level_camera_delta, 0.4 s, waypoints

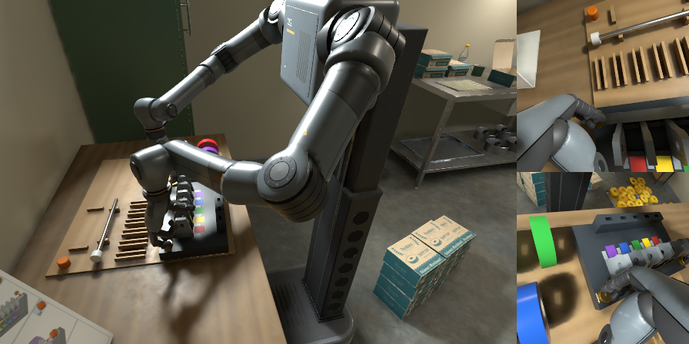R -316 578 863, -32 90 31, 62 44 -65, 96, tips 17 -10 123, 29 104 124, 6 102 124, -13 41 66. L -207 569 574, 49 78 39, 59 -63 50, 95, tips 17 10 123, 28 -100 125, 6 -102 124, -13 -40 67. Base. Camera 673, 1 56 83, 100 -2 0

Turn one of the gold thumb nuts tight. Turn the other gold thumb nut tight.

R538504512509612502500t500500500i500500500m500507501r500500500 L510509464500612507501t500500500i501491497m500493499r500500499 B500500500
